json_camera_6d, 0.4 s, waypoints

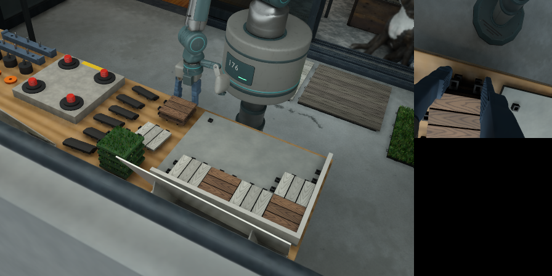R -48 -129 1429, -1 75 66, 89 31 -34, 56. Base. Camera 919, 8 -72 -68
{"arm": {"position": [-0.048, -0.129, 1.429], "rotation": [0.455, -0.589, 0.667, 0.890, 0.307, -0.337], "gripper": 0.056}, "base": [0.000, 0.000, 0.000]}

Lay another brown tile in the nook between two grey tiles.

{"arm": {"position": [-0.047, -0.129, 1.429], "rotation": [0.453, -0.587, 0.671, 0.891, 0.311, -0.330], "gripper": 0.046}, "base": [0.000, 0.000, 0.000]}
